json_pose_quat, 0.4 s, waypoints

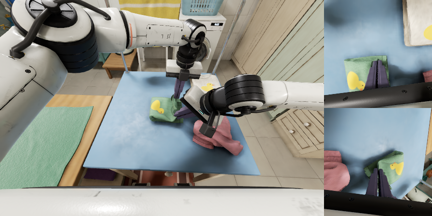R 401 -68 852, 37 37 -85, 44 73 52, 4. L 515 -71 853, 2 7 -100, -3 -100 -7, 2. Base. Head 0 52. Camera 145 0 1228, 61 0 -79, 0 -100 0
{"right": {"position": [0.401, -0.068, 0.852], "rotation": [0.131, 0.273, 0.922, 0.241], "gripper": 0.004}, "left": {"position": [0.515, -0.071, 0.853], "rotation": [0.033, -0.999, 0.016, -0.008], "gripper": 0.002}, "base": [0.000, 0.000, 0.000], "head": [0.001, 0.909]}

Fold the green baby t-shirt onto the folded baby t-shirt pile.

{"right": {"position": [0.400, -0.071, 0.846], "rotation": [0.127, 0.290, 0.916, 0.245], "gripper": 0.006}, "left": {"position": [0.515, -0.073, 0.847], "rotation": [0.032, -0.999, 0.016, -0.009], "gripper": 0.000}}
